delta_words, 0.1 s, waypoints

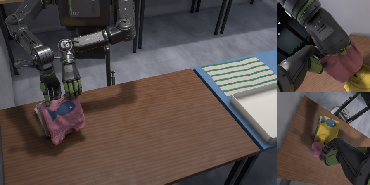R -337 887 867, 13 75 -64, -13 66 74, 4, tips 17 39 124, 21 59 125, 4 57 125, -13 53 122, -28 54 109. L -254 889 925, 14 92 -36, -21 38 90, 6, tips 16 -39 122, 21 -60 125, 5 -60 124, -13 -56 122, -27 -58 110. Base. Camera 1138, 4 68 74, 100 -6 0

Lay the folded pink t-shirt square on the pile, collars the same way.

R left 3 down 8 away 3 tipnear 1 close 4t499509497i500492497m500496498r500501500l500500500 L left 3 down 9 away 3 tipaway 0 close 6t501494498i499505498m500502499r500499500l499499500 B500501500
